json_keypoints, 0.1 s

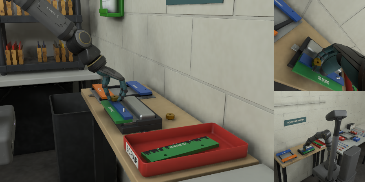R 496 44 60, 0 0 -100, 97 -23 0, 18, tips 12 24 104, 19 55 105, 4 54 105. Base. Camera 245 -834 342, 34 90 -27, 94 -35 0
{"arm": {"points": [495.6, 43.5, 179.6, 477.0, 48.4, 59.6, 514.1, 39.6, 59.6], "thumb": [12.3, 23.6, 104.0], "index": [19.2, 55.1, 105.5], "middle": [4.5, 53.6, 104.9]}, "base": [0.0, 0.0, 0.000]}

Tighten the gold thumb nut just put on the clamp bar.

{"arm": {"points": [497.3, 44.2, 180.8, 488.2, 50.8, 60.7, 506.4, 36.1, 60.8], "thumb": [16.9, 53.7, 90.3], "index": [17.2, 37.8, 99.3], "middle": [4.4, 39.7, 98.4]}, "base": [-0.1, 0.1, 0.000]}
